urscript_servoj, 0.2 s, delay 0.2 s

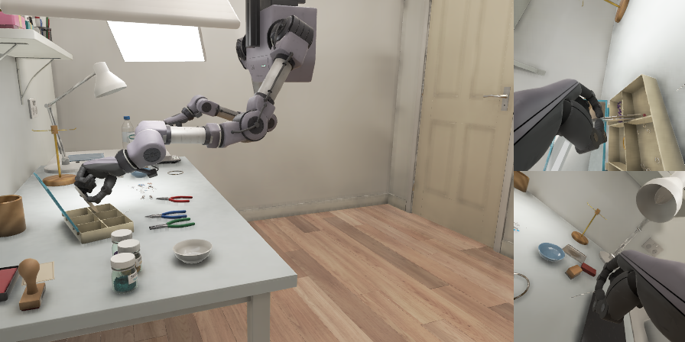R joints -22 11 132 3 -58 9, 400 -300 854, 26 0 -97, 97 0 26, 0, tips 16 40 108, 21 50 109, 5 45 64, -12 42 57, -28 39 52. L joints 28 13 66 38 -38 -71, 701 363 804, 55 27 -79, -68 69 -24, 0, tips 16 -38 108, 21 -53 110, 5 -43 72, -11 -40 64, -27 -38 57. Torso joints 514. Base. Camera 605 1420 1108, -33 -92 -23, -94 34 0
servoj([-0.3770, 0.1878, 2.3044, 0.0608, -1.0145, 0.1500]) # right
rq_move(255) # right
set_thumb([0.016, 0.040, 0.108]) # right
set_index([0.021, 0.050, 0.109]) # right
set_middle([0.005, 0.045, 0.064]) # right
set_ring([-0.012, 0.042, 0.057]) # right
set_little([-0.028, 0.039, 0.052]) # right
servoj([0.4891, 0.2299, 1.1516, 0.6675, -0.6654, -1.2464]) # left
rq_move(255) # left
set_thumb([0.016, -0.038, 0.108]) # left
set_index([0.021, -0.053, 0.110]) # left
set_middle([0.005, -0.043, 0.072]) # left
set_ring([-0.011, -0.040, 0.064]) # left
set_little([-0.027, -0.038, 0.057]) # left
set_torso([0.514])
set_base([0.000, 0.000, 0.0000])

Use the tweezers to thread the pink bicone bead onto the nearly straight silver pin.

servoj([-0.3760, 0.1860, 2.3041, 0.0610, -1.0151, 0.1488]) # right
set_thumb([0.016, 0.043, 0.107]) # right
set_index([0.021, 0.047, 0.107]) # right
set_middle([0.005, 0.044, 0.065]) # right
set_ring([-0.011, 0.042, 0.058]) # right
set_little([-0.027, 0.038, 0.053]) # right
servoj([0.5122, 0.2022, 1.1483, 0.5685, -0.7183, -1.2463]) # left
set_index([0.021, -0.052, 0.109]) # left
